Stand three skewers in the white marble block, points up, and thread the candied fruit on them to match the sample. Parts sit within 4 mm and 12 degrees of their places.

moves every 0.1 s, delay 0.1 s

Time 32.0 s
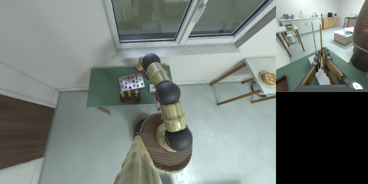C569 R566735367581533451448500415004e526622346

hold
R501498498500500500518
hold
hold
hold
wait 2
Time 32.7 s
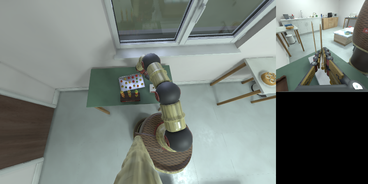C569 R566734367580533451448499415011e526622346

hold
hold
R499499500
R497500501501500501500
R492498504
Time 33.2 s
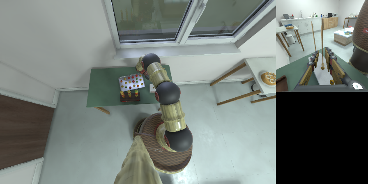C569 R566735367580533451448500415024e525623346

R485493508
R482491511501501501500
R484491513501502501500
R489493515502505503500
R493495518503509505500
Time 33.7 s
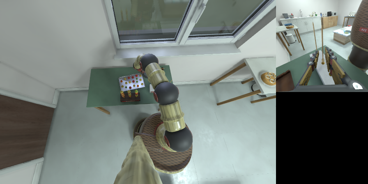C569 R559732372579535450447500415024e523623346

R497497520505514507500
R499498520507518509500
R500498519509520510500
R501497518511521510500
R502498516512522509500
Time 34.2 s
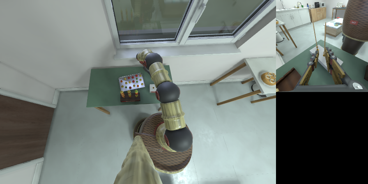C569 R556732382560549437428500431024e531625350

R502498516512522508500
R502499515512522507500
R502500515513522506500
R502499515514523506500
R503499514514523505500
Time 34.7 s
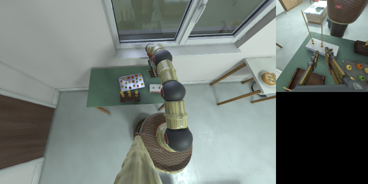C569 R556732391527569433407501463024e545622352

R503499514514522504500
R502500514515522502500
R502501514515522501500
R502500514515522500500
R502501514514522499500
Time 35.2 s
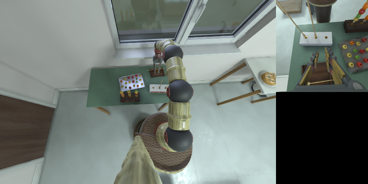C569 R556733399500585447400501502024e555612350

R502501514514522498500
R502502513514522497500
R502501513514522496500
R501501513514522495500
R501502513513522493500
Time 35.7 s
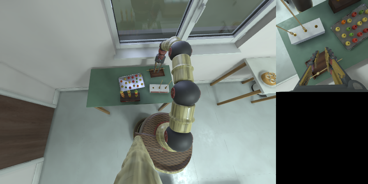C569 R557735407488595472408501540024e560601345

R500502514512522492500
R500503514512521492500
R500503514511521491500
R500503513510522490500
R500503514510522489500
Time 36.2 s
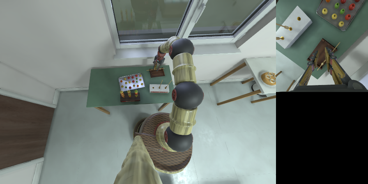C569 R557738414496600495430501572024e557594342

R500505513509522488500
R499506514507521488500
R500506515506521488500
R500507515505519488500
R501508515504517488500
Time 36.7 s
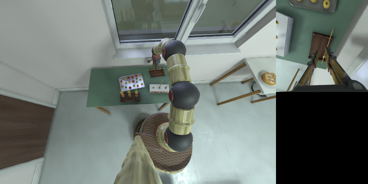C569 R557741422517598506463501593024e549598343

R501510513503514490500
R501512512502511492500
R501512509502508495500
R501512506501504497500
R502509503
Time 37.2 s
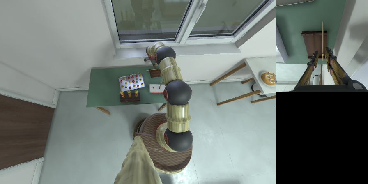C569 R557747429533594504486501599024e543612347

R501506500
hold
hold
R501498498
hold
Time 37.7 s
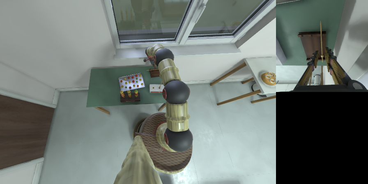C569 R558750430534594504487500599024e543616348

hold
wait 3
R500500499
R500503499
R500511498500501500500
R501518499
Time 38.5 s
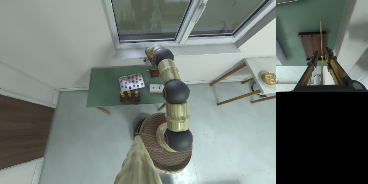C569 R557751430534594504487501599024e543617348

R501523498
R501522499
R500516499
R500511498501500500476
R500504499
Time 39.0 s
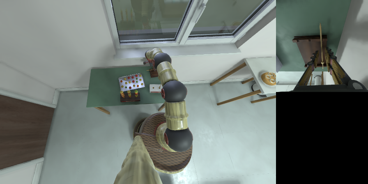C569 R558762430534594503488501599024e543626349

R501502498
hold
hold
hold
hold
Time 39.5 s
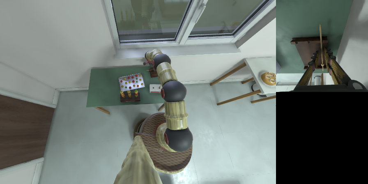C569 R557764430534594504488500599018e543628349

hold
hold
R501495499
R501490498
R501482498
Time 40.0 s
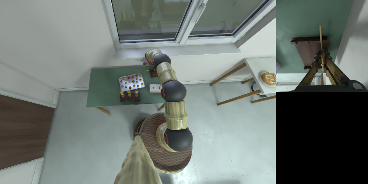C569 R558764430534594504488500599004e543628349

R502476496500499501500
R505473493500496502500
R509473488499493504500
R512474485498489507500
R513474484497486509500
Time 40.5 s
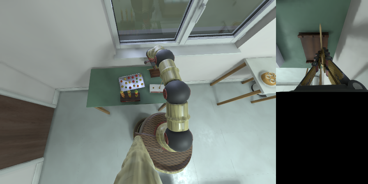C569 R559754428531595506482500598004e545615347

R513477483496482511500
R512479483494480512500
R511481483493478513500
R509482484492478513500
R508483484491478512500
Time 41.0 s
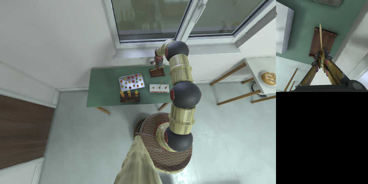C569 R564743420511599506453500588004e556598343

R508482485491478511500
R508483484490478511500
R507484482489478510500
R506485482488478509500
R504485482487478508500
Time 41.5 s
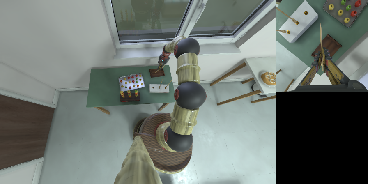C569 R568735412492599491423500564004e565594342

R503484483487478507500
R503485482486477506500
R502486482486477504500
R500487481486478503500
R499487480485478502500
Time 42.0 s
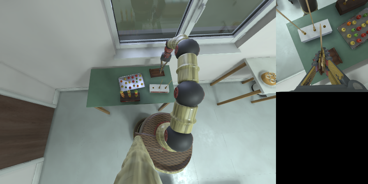C569 R569728404489593465404500530004e566598345

R499486480485478502500
R497487480485478500500
R496488480485478499500
R494489479485477498500
R493489479486477497500
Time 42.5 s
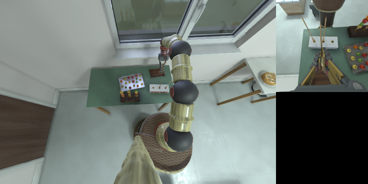C569 R567722395505581442400500492004e559604348

R492489479486478495500
R491490479486478494500
R490492479486478494500
R489492479487478493500
R488494478488478492500
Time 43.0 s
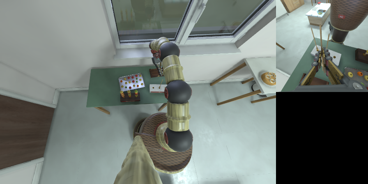C569 R564717385535564432411500454004e546607349

R487494478489478491500
R486495477490479491500
R484496477491480491500
R483499478493483492500
R483501479495486493500
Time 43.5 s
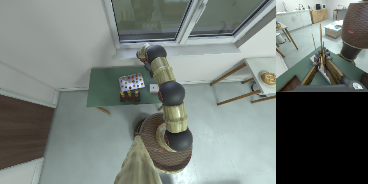C569 R557715374567544441434500425004e528607345

R484506481496491494500
R485510484498494496500
R490513489499497498500
R496511494
R500508497
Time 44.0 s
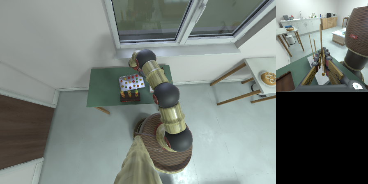C569 R549719366580534451447500415004e517611342

R501504499500500501500
hold
hold
hold
hold
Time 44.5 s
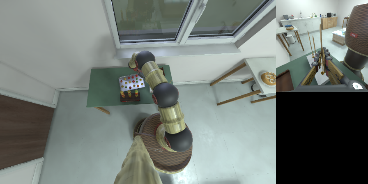C569 R549722366580534451448500415004e516613342

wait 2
R501499499
R501502499
R502504500
R502504500
R502504500
R501504499
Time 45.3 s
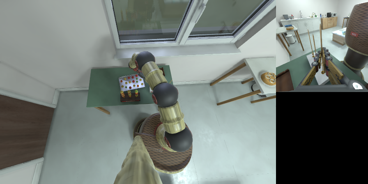C569 R549724367580534451447500415004e517615342

R501505499
R501504499
R501504499
R501504499
R501505498
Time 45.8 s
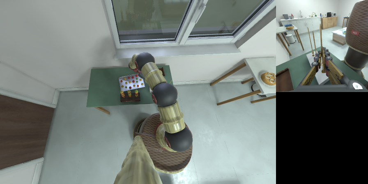C569 R549727367580535451448500415004e516617343

R501505498
R501505498
R501504498
R501504499
R501504499
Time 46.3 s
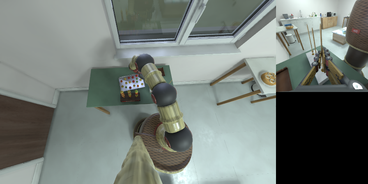C569 R549730367580534451448500415004e516620343

R501505499
R501505498
R501505498
R501504498
R501504499
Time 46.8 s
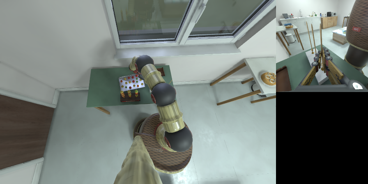C569 R549733367580535451448500415004e516623344

R501504499
R501503499
R501503498
hold
hold
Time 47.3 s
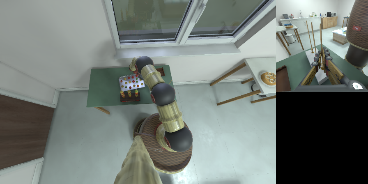C569 R549735367580534451447500415004e516626344

R501499499500500500500
hold
hold
hold
R501498498
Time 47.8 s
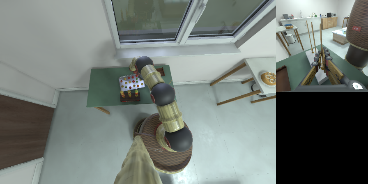C569 R549735367580533450447500415004e516626344

R501498498500500500500
hold
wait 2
R501498499500500500518
hold
hold
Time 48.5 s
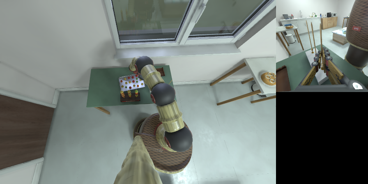C569 R549735367580533450447500415004e516625344

hold
hold
hold
hold
hold
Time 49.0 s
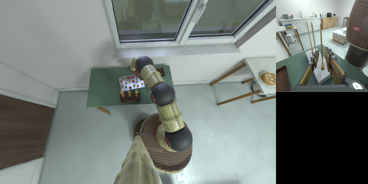C569 R549735367580533450447500415024e516626344

R499499499
R497500501501500501500
R492498504
R484493509
R478491510
R475492509501502502500
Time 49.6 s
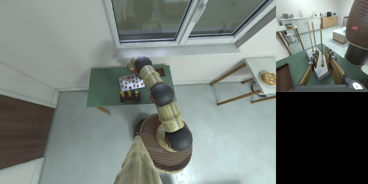C569 R544734370580534451447500415024e514626344

R474494506502505504500
R473495505505510507500
R474498502506513508500
R476499502508515509500
R477500500509516510515
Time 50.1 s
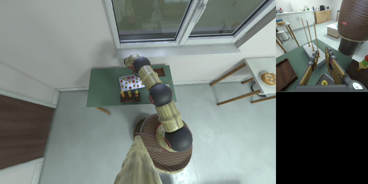C569 R530732373569545443436500423024e512626344

R477499499509516510500
R478500498509516509500
R478501498510516509500
R478502498511517508500
R477502498511517508500
